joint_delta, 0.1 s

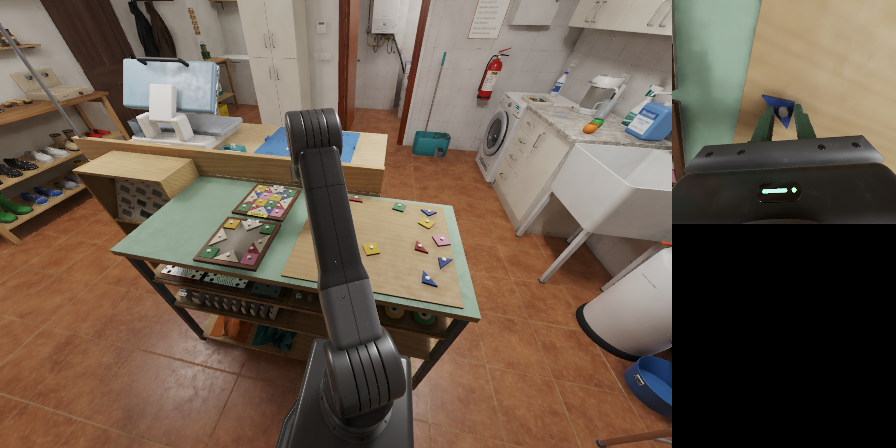R joints -27 55 65 0 59 2, 633 225 33, 0 1 -100, 42 -91 -1, 28. Torso joints 478. Base. Head 11 42. Camera -85 18 666, 73 15 -67, 20 -98 0

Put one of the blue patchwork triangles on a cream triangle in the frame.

R500500500500500500472 B500500500
